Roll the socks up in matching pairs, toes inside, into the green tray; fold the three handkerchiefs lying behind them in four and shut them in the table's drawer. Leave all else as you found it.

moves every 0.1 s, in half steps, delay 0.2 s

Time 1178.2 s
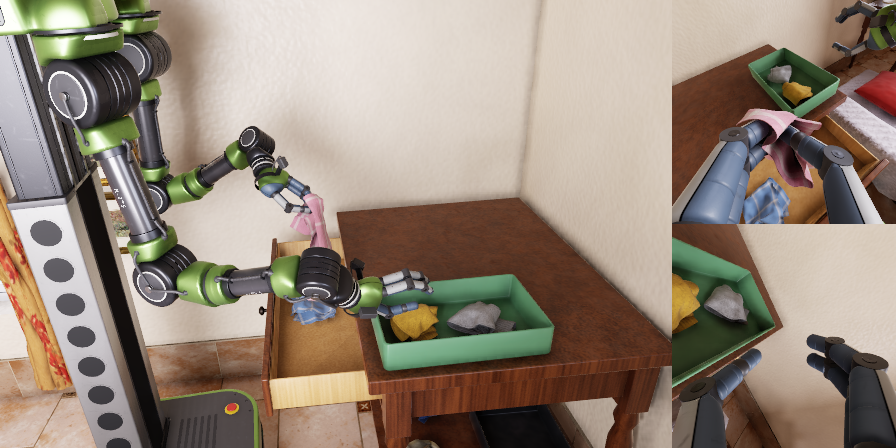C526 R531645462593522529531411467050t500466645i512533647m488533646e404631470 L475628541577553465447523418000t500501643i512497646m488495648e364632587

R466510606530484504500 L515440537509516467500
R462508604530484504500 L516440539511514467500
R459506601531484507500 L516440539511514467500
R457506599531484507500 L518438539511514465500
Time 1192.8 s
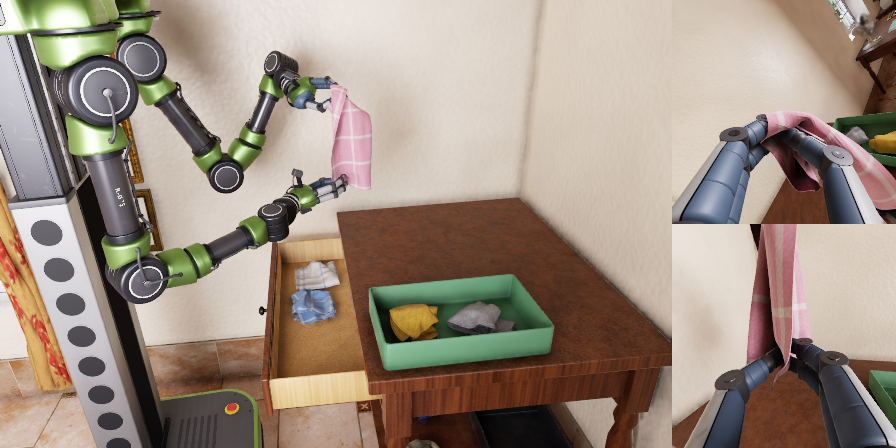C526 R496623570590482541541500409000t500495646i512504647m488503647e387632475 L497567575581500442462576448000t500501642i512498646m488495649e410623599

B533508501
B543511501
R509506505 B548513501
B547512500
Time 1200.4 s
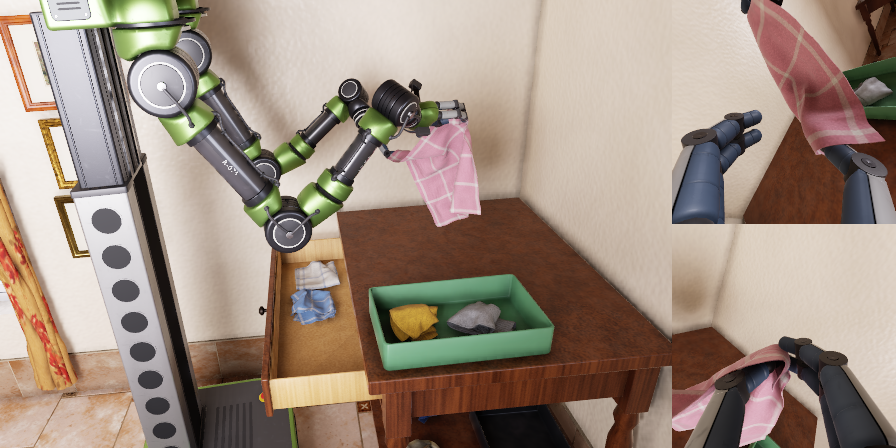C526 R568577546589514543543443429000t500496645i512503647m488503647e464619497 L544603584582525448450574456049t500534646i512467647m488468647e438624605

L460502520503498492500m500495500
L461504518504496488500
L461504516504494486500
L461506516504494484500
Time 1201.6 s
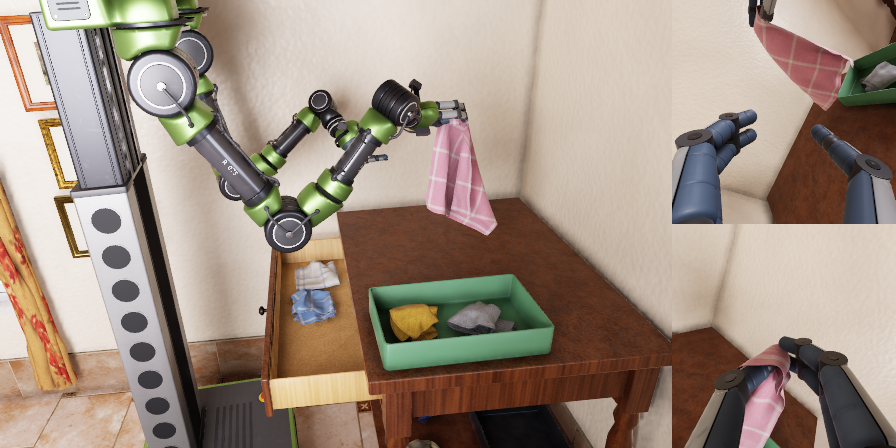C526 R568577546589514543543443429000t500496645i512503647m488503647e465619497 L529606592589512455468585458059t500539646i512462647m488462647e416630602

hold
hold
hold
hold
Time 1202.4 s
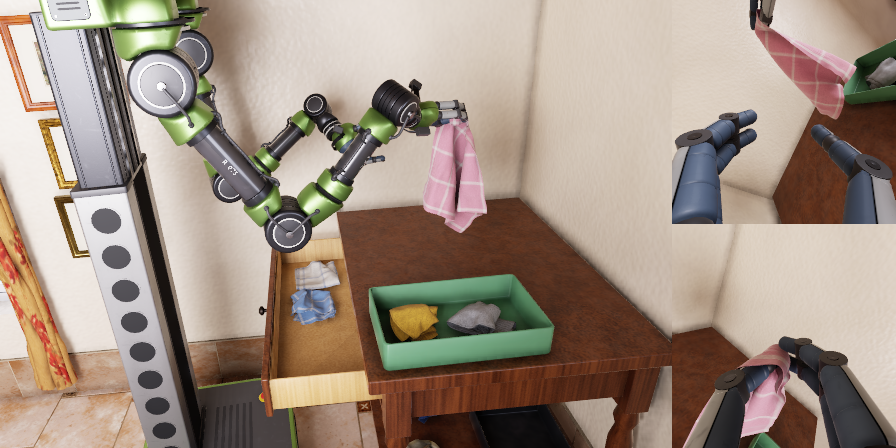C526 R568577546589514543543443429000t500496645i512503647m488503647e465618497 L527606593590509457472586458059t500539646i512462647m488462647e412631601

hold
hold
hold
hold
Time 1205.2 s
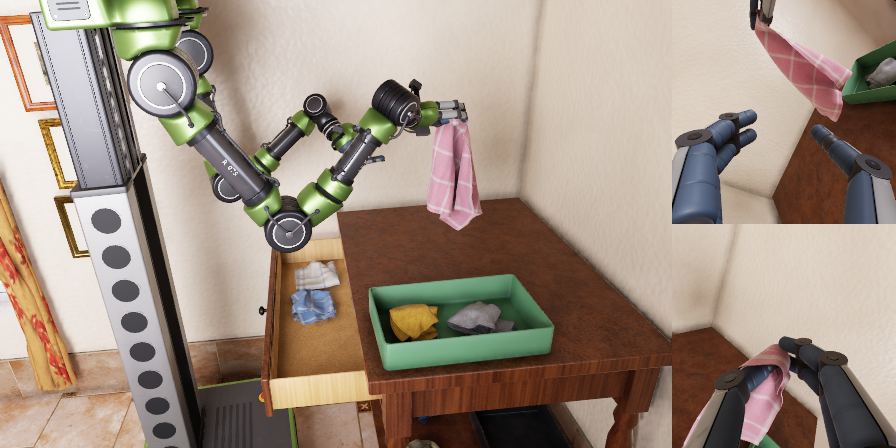C526 R568577546589514543543443429000t500496645i512503647m488503647e465619497 L527606593590509457472586458059t500539646i512462647m488462647e411631601

hold
hold
hold
hold
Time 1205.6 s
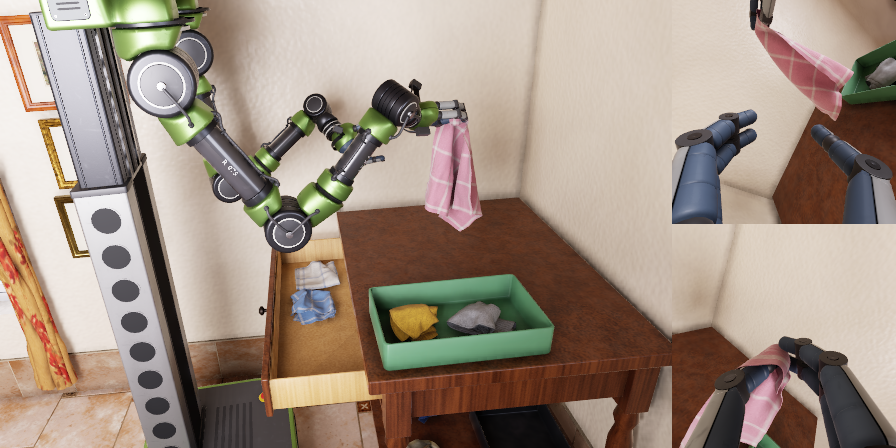C526 R568577546589514543543443429000t500496645i512503647m488503647e464619497 L527606593590509457472586458059t500539646i512462647m488462647e411631601

hold
hold
hold
hold
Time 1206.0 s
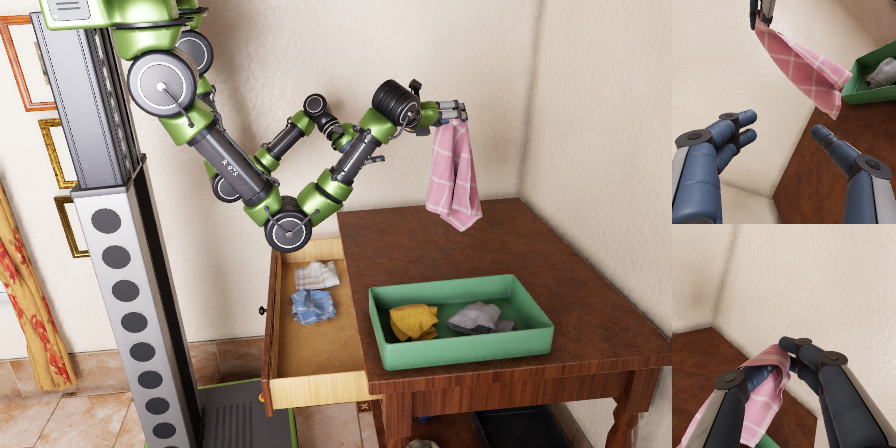C526 R568577546589514543543443429000t500496645i512503647m488503647e464619497 L527606593590509457472586458059t500539646i512462647m488462647e411631601

hold
hold
hold
hold
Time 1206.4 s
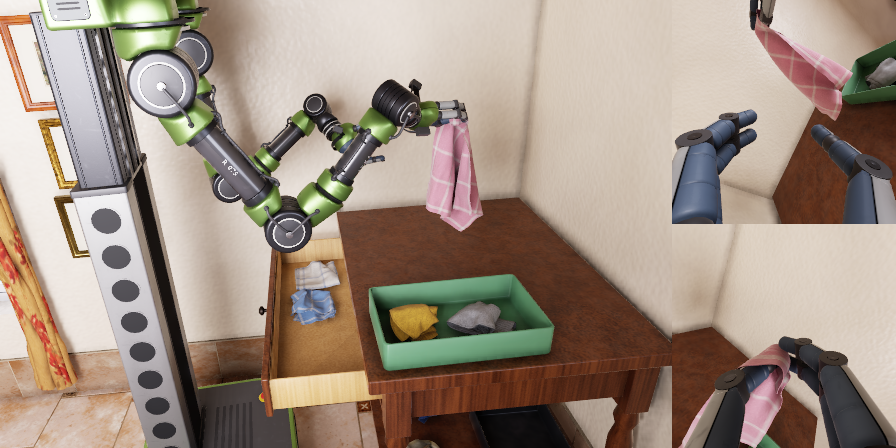C526 R568577546589514543543443429000t500496645i512503647m488503647e464619497 L527606593590509457472586458059t500539646i512462647m488462647e411631601

hold
hold
hold
hold
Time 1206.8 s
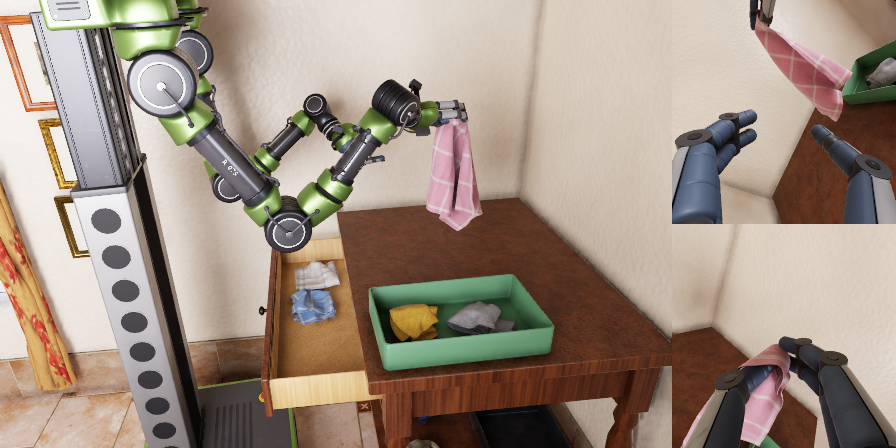C526 R568577546589514543543443429000t500496645i512503647m488503647e464619497 L527606593590509457472586458059t500539646i512462647m488462647e411631601

hold
hold
hold
hold
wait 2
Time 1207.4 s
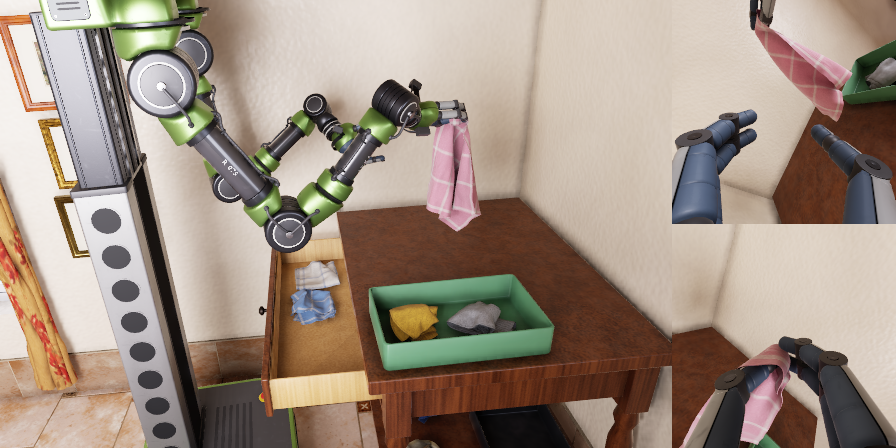C526 R568577546589514543543443429000t500496645i512503647m488503647e464619497 L527606593590509457472586458059t500539646i512462647m488462647e411631601

hold
hold
hold
hold
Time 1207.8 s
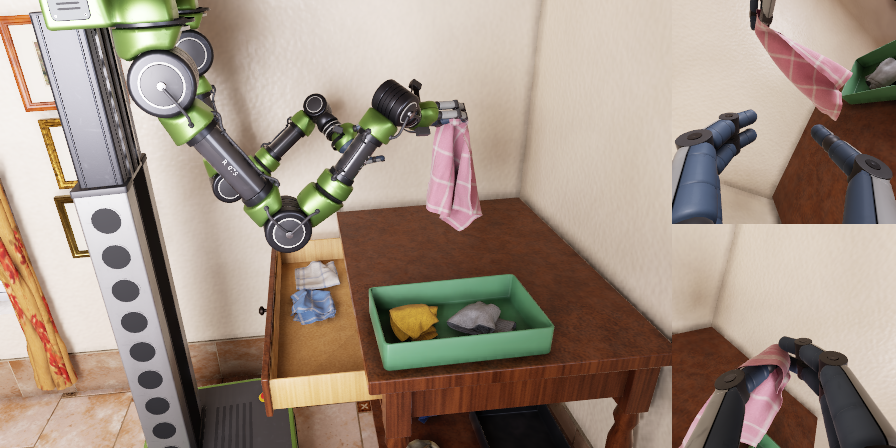C526 R568577546589514543543443429000t500496645i512503647m488503647e464619497 L527606593590509457472586458059t500539646i512462647m488462647e411631601

hold
hold
hold
hold
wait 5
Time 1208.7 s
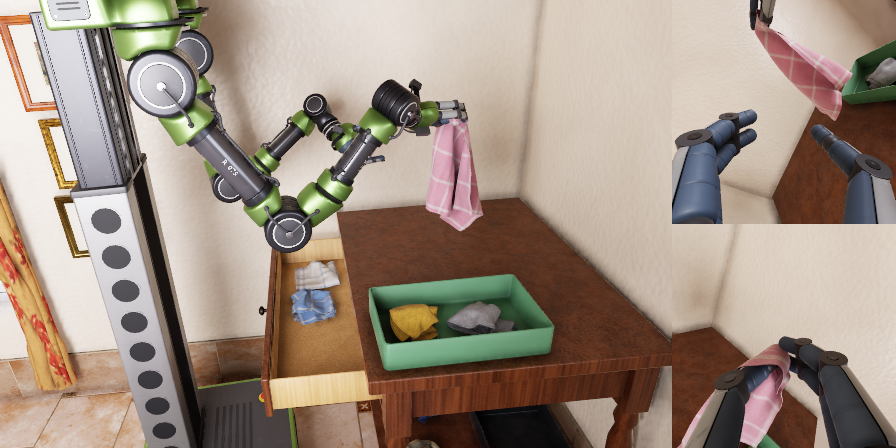C526 R568577546589514543543443429000t500496645i512503647m488503647e464619497 L527606593590509457472586458059t500539646i512462647m488462647e411631601

hold
hold
hold
hold
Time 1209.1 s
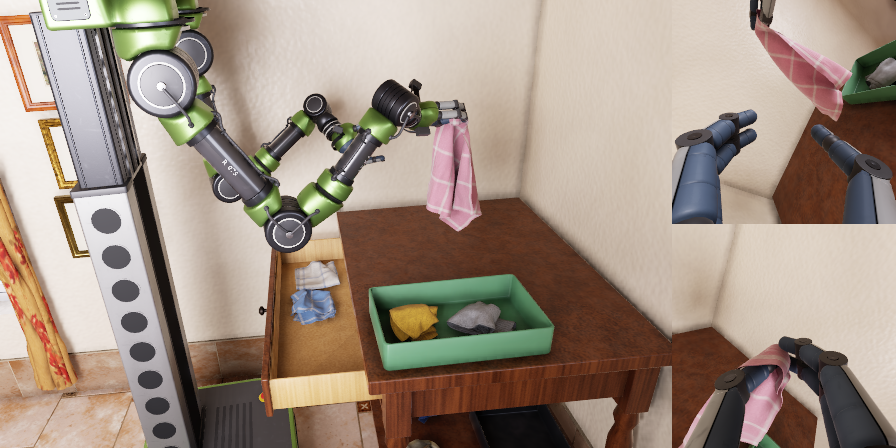C526 R568577546589514543543443429000t500496645i512503647m488503647e465619497 L527606593590509457472586458059t500539646i512462647m488462647e411631601

L499502496496500501500t500498500i500502500m500502500
R498498500500498500500 L501504494493502503500t500495500i500505500m500505500
R498498500500494500500 L502508488489502504500
R498498502500492500500 L502510486487504506500t500495500i500506500m500505500
R498498502498492500500 L503512480483504507500t500496499i500503499
R498498502498490500500 L503516478480506509500t500487497i500510498m500510498
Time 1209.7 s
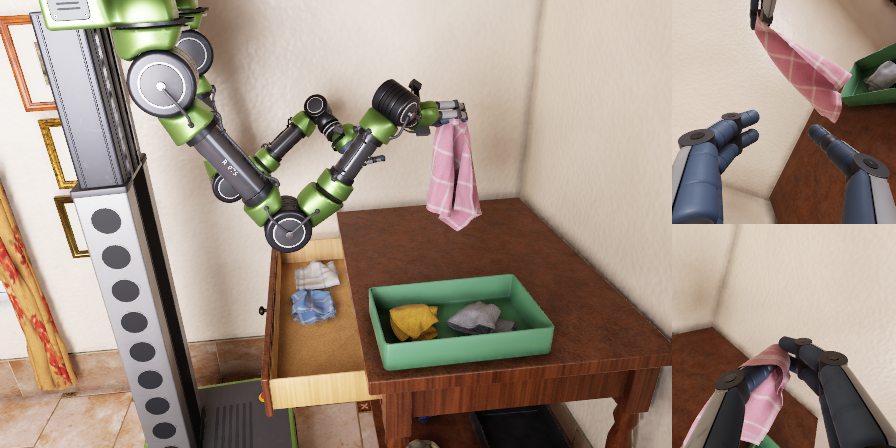C526 R568577546589514544543444430000t500496645i512503647m488503647e465618497 L527607592589509456470585456052t500535646i512466647m488466647e412631601

R498498502500490500500 L504516474476508509500t500496499i500503499m500503499
R498498502500488500500 L504520474474508510500t500501500i500500501m500501500
R497498504500488500500 L506520473474508510500t500505501i500497501m500497501
R499498504500486500500 L506520473474508512500
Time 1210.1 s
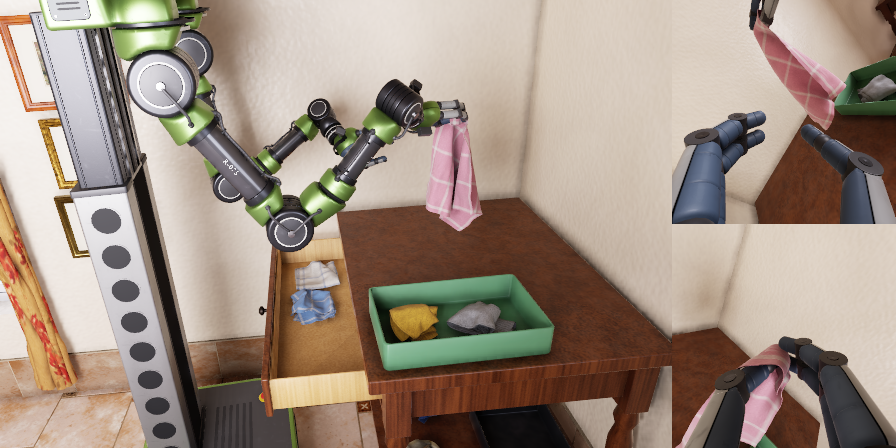C526 R568577547587514548547443432000t500496645i512503647m488503647e466618497 L528609589588508453465579449036t500526644i512473646m488473646e412631601

R499498504500484500500 L506520473474508512500
R499498504500484500500 L504518472474508512500
R497498504500484500500 L505520470472508510500
R497498506500482500500 L505520470472508510500
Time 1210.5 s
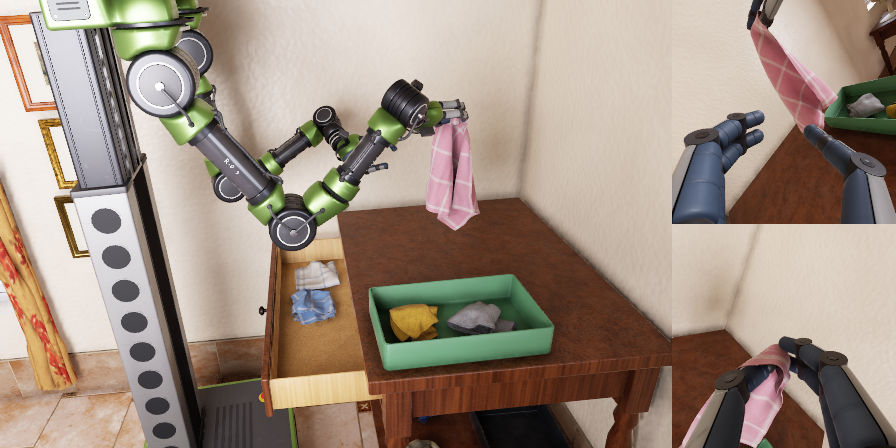C526 R568577547583514554551443436000t500496645i512503647m488503647e468617496 L529613585585506448459569440043t500531645i512470647m488470647e413631601

R497498506500482500500 L507520471472508510500
R499498506500482500500 L506520473474508512500
R499498504500482500500 L506520473474508512500
R499496504500482500500 L506520473474508512500
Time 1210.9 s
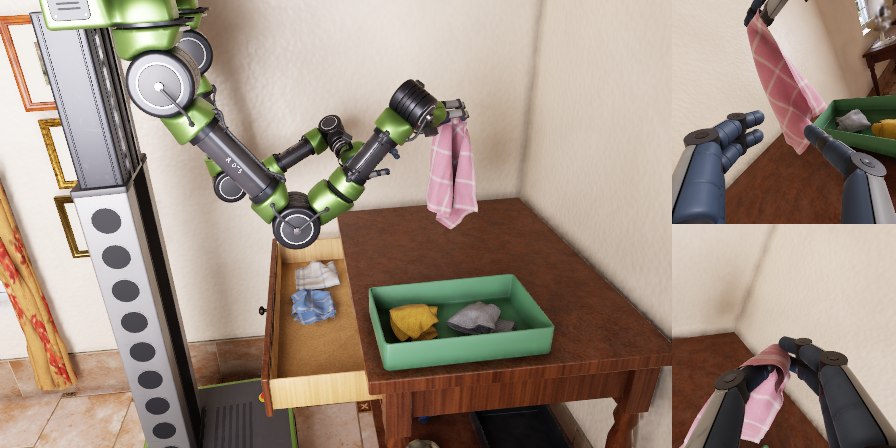C526 R568577549578514561557443441000t500496645i512503647m488503647e470615495 L530616580583503444452557433043t500531645i512470647m488470647e413631601

R499498504500482500500 L505520470474508510500
R497498506500482500500 L505520470474508510500
R497498506500482500500 L505520470474508510500
R497498506500482500500 L506520473472508512500
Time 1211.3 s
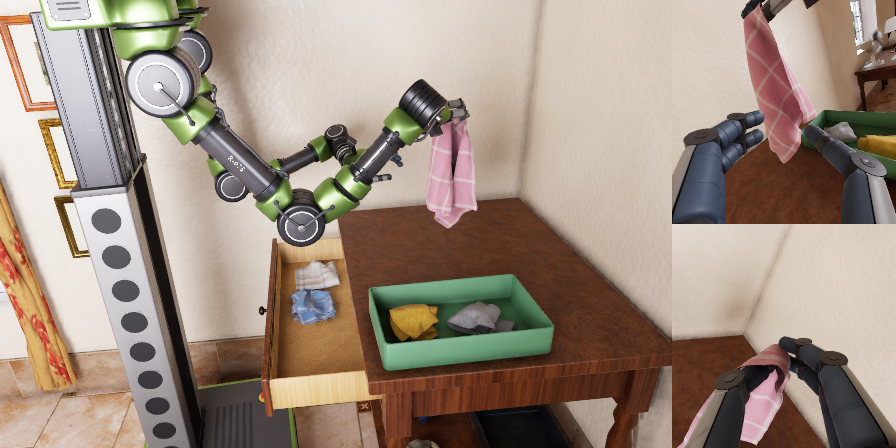C526 R568577549572514568563443446000t500496645i512503647m488503647e473613494 L531619576580500440446543428043t500531645i512470647m488470647e414631601

R499498504500482500500 L506520473472508512500
R499498504500484500500 L506520473472508512500
R499498504500486498500 L505520470474508510500
R499498504500486500500 L505520470474508510500
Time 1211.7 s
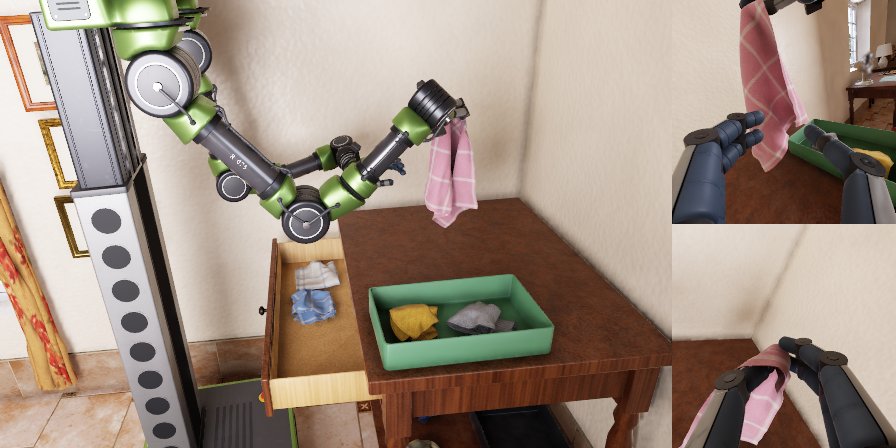C526 R568577551565514575568444452000t500496645i512503647m488503647e476611494 L532622571578496437441529425043t500531645i512470647m488470647e416631601

R497498504500488500500 L504520472474508510500
R497498504500488500500 L506518475476506511500
R497498504500490500500 L506516477478506509500
R497498504500492500500 L503514480480506509500
